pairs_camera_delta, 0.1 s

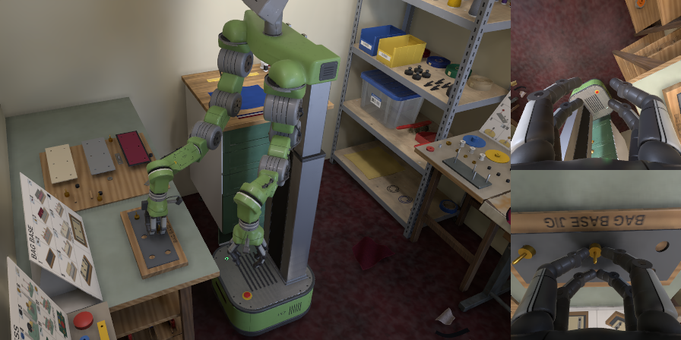R -364 215 1630, -19 83 53, 43 56 -71, 15, tips 18 -16 146, 18 15 147, -18 8 144, -18 -7 144. L -26 282 1433, -5 80 60, -99 -10 6, 40, tips 18 28 147, 18 -28 146, -18 -28 146, -18 28 146. Base. Camera 2031, 4 -80 -60

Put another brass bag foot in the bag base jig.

R: position x=+0 y=+1 z=+0 grip=-15 thumb thumb_x=+0 thumb_y=+3 thumb_z=-1 index index_x=+0 index_y=-4 index_z=-1 middle middle_x=+0 middle_y=-1 middle_z=+0 ring ring_x=+0 ring_y=+1 ring_z=+0 | L: position x=+0 y=+0 z=+0 grip=+1 index index_x=+0 index_y=+0 index_z=+0 middle middle_x=+0 middle_y=+0 middle_z=+0 ring ring_x=+0 ring_y=+0 ring_z=+0 | base forward=+0 left=+0 turn_left=+0.0
